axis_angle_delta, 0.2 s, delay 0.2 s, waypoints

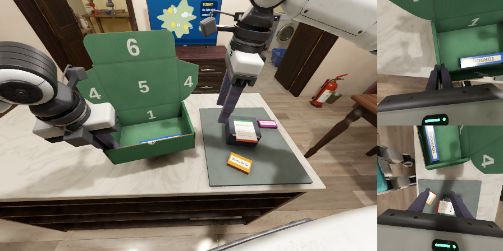R 425 -191 1093, 5 9 -99, 94 -33 2, 68. L 428 142 1014, 24 -1 -97, 0 -100 1, 9. Base. Head -14 46. Camera 149 -20 1346, 68 -17 -72, -25 -97 0

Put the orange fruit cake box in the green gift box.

right position: -6.8 -5.9 -3.2; rotation: 0.10 -0.04 -0.99 11.4
left position: 0.0 0.0 0.1; rotation: -0.92 -0.37 0.10 0.2; gripper: 0.0
base: 0.0 0.0 0.0
head: 0.2 0.0
